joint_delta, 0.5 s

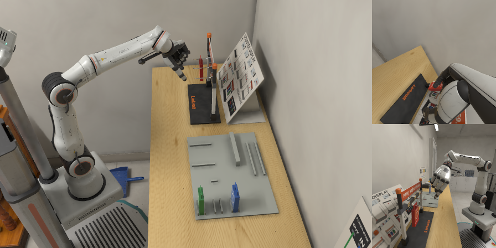R joints 2 -2 89 -139 -66 119, 642 42 249, 37 -27 -89, 49 87 -5, 44, tips 22 21 176, 21 112 178, 9 61 105, -14 57 94, -30 55 85. Torso joints 348. Base. Camera -112 -1056 1168, 42 60 -68, 80 -60 -3

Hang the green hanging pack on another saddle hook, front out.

R653454549611380380501t500500500i500500500m500500500r500500500l500500499 B500500500
